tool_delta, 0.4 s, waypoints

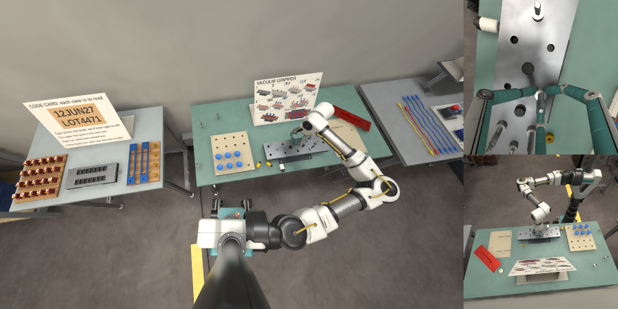R 393 872 423, -2 100 0, 15 0 99, 15, tips 0 -14 199, 12 7 199, -12 7 199. Base. Camera 959, -1 93 36, 100 1 0

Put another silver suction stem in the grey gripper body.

R500500500500500500502t500498500i501500500m499501500 B500500500
